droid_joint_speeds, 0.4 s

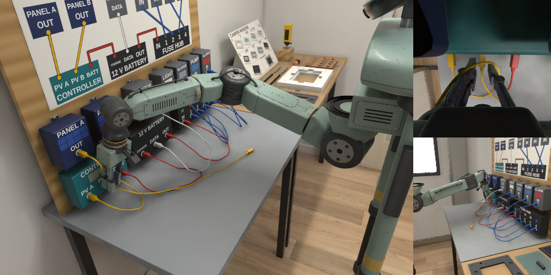R joints 10 107 -94 75 95 -80 66, 822 300 68, 26 7 -96, 0 -100 -7, 24. Torso joints 591. Base. Camera 174 795 648, 45 -73 -51, -87 -49 -6

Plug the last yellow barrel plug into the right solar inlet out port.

[0.21, 0.12, 0.19, 0.43, 0.06, -0.16, 0.39, 0.80, -0.001, 0.000, 0.000, 0.000]
